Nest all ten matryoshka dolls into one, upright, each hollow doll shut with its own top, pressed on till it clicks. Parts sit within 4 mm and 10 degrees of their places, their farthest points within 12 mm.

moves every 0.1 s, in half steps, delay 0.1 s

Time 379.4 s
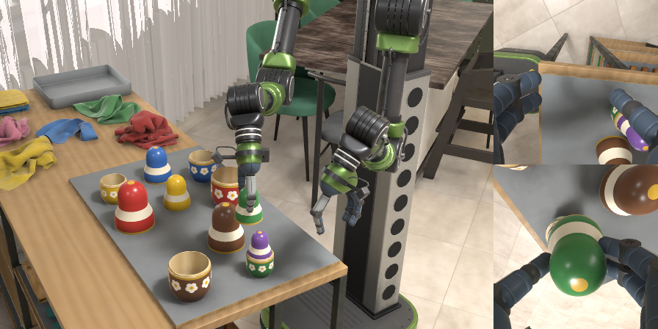C528 R503693567500600501488499599040t500471644i512529646m488529646e521659666 L551700555500600500416500446065t500542645i512459647m488459647e592693632

R522520483t500523493
hold
hold
hold
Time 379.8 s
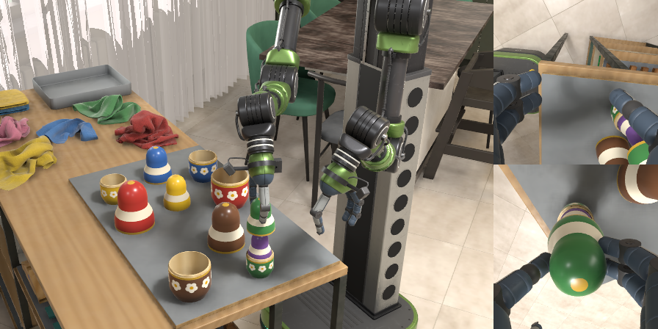C528 R509697563500600501485499599041t500471644i512529646m488529646e523656663 L551700555500600500416500446065t500542645i512459647m488459647e592693632

R501514502502500503500
R500532500503500505500
R500560500
R498574501
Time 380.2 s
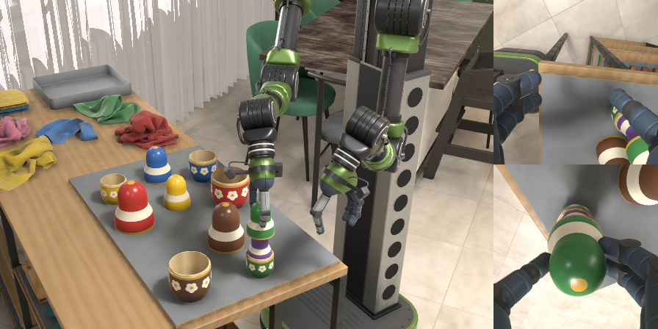C528 R509700562498600502485498599041t500471644i512529646m488529646e523656663 L551700555500600500416500446065t500542645i512459647m488459647e592693632

R499576503501500502500
R499564503
R502548503
R502534503
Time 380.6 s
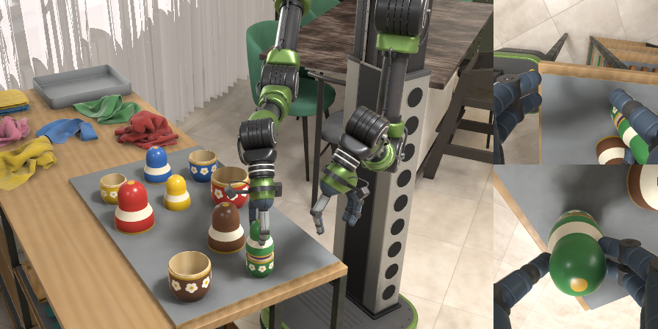C528 R508712562498600503485497599041t500471644i512529646m488529646e523656663 L551700555500600500416500446065t500542645i512459647m488459647e592693632

R502526503
R500526504
R500532504
R500540504
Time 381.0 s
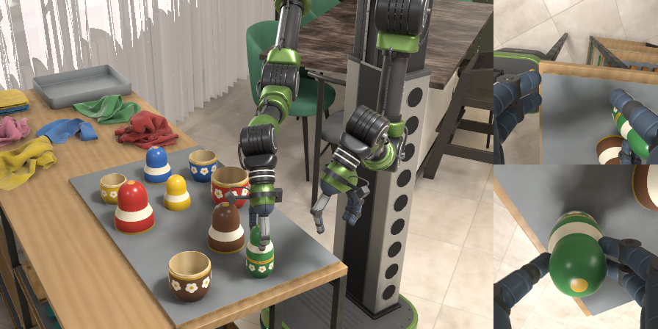C528 R508715562497600502485497599040t500471644i512529646m488529646e523655663 L551700556500600500416500446065t500542645i512459647m488459647e592693632

R500540504t500524492i500480495m500480495
R500536504
R499522506
R500504507
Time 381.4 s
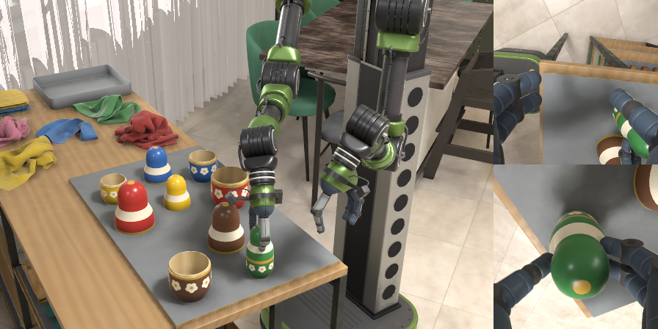C528 R508716562497600502485497599040t500473643i512530646m488531646e523654662 L551700556500600500416500446065t500542645i512459647m488459647e592693631

R500484507
R500460507
R502430506
R502400506
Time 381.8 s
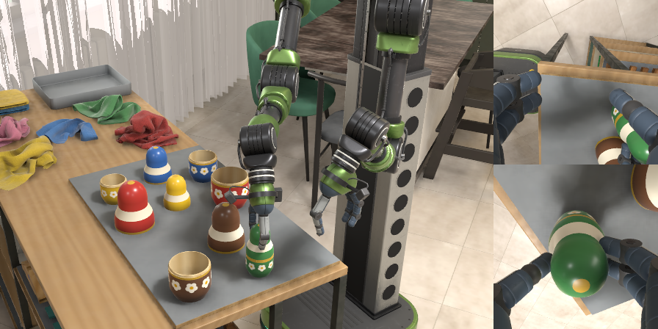C528 R508713562498600503485496599040t500472644i512530646m488530646e523656663 L551700555500600500416500446065t500542645i512459647m488459647e592693631

R502386506
R500382504
R499388503
R501398502
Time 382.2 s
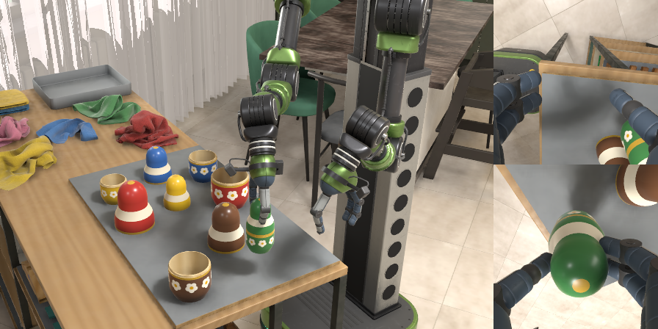C528 R508695562497600502485497599040t500472644i512530646m488530646e523655662 L551700556500600500416500446065t500542645i512459647m488459647e592693632

R501416502
R502434503
R502460506
hold
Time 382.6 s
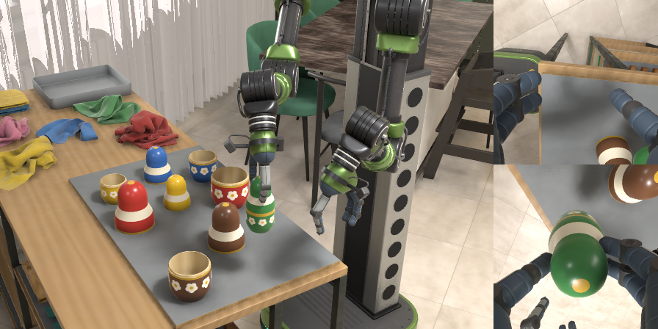C528 R508681562497600502485497599040t500472644i512530646m488530646e523651660 L551700555500600500416500446065t500542645i512459647m488459647e592693632

hold
hold
hold
B500499500
B500498500
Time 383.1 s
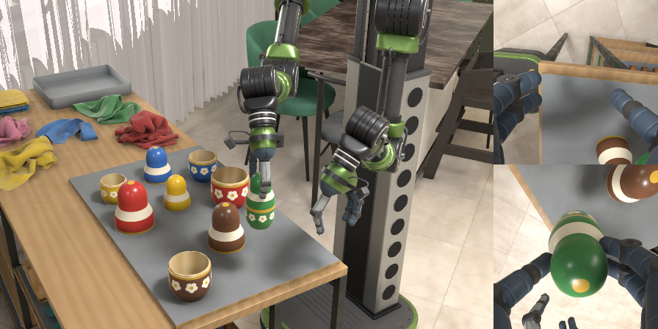C528 R508680562498600503485497599040t500472644i512530646m488530646e523650659 L551700555500600500416500446065t500542645i512459647m488459647e592693632

B500496500
B500495500
B500494500
B500493500
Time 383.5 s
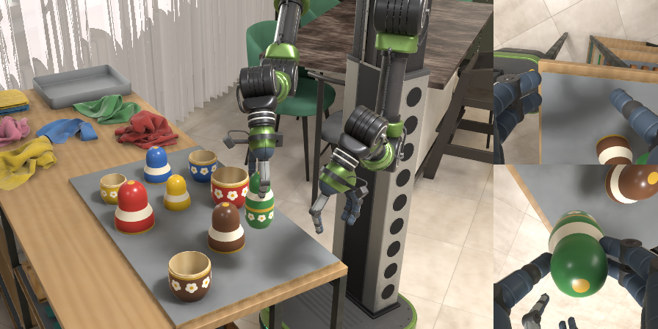C528 R508680563497600503485497599040t500472644i512530646m488530646e522650661 L550700556500600500416500446065t500542645i512459647m488459647e591693633

B500491500
B500490500
B500490500
B500490500
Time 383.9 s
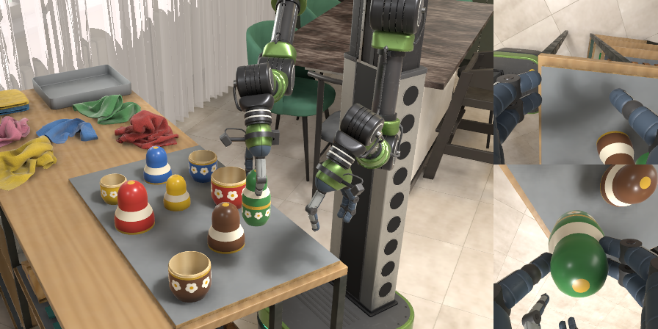C528 R506680566497600503485497599040t500472644i512530646m488530646e520650664 L548700559500600500416500446065t500542645i512459647m488459647e589693636

B500489500
B500490500
B499490500
B499491500
